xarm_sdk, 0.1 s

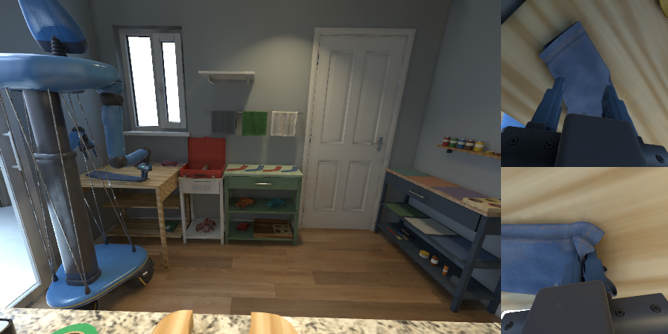R 374 -176 778, 3 18 -98, -11 -98 -18, 9. L 435 278 934, 34 0 -94, 61 -76 22, 50. Base. Camera -1151 -1087 1319, 96 4 -26, 5 -100 2
right.set_servo_cartesian([374.4, -175.9, 778.1, -169.5, -0.3, -6.3])
right.set_gripper_position(78)
left.set_servo_cartesian([434.5, 277.6, 933.7, 166.7, -15.1, 42.4])
left.set_gripper_position(454)
base.move(0.0, 0.0, 0.0)

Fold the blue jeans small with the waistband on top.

right.set_servo_cartesian([372.5, -176.3, 774.0, -169.8, 0.1, -6.3])
right.set_gripper_position(46)
left.set_servo_cartesian([435.1, 277.4, 933.7, 166.7, -15.1, 42.4])
base.move(-0.1, -0.1, 0.0)
